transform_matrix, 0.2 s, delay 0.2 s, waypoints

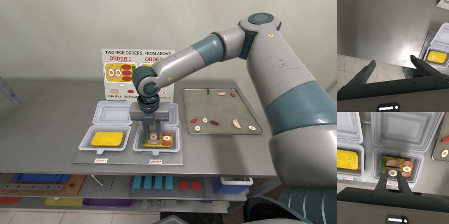R 464 -74 893, 0 0 -100, -35 -94 0, 31. L 645 428 1053, 0 0 -100, 0 -100 0, 128. Base. Head -19 44. Camera 134 -25 1348, 68 -24 -69, -32 -95 0
right matrix: 0.937 -0.348 0.001 0.464 -0.348 -0.937 -0.001 -0.074 0.002 0.000 -1.000 0.893; gripper: 0.031
left matrix: 1.000 0.001 -0.002 0.645 0.001 -1.000 -0.001 0.428 -0.002 0.001 -1.000 1.053; gripper: 0.128
base: 0.000 0.000 0.000
head: -0.330 0.762

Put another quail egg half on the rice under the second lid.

right matrix: 0.939 -0.345 0.001 0.464 -0.345 -0.939 -0.003 -0.073 0.002 0.002 -1.000 0.876; gripper: 0.030
left matrix: 1.000 0.001 -0.001 0.646 0.001 -1.000 0.000 0.428 -0.001 0.000 -1.000 1.053
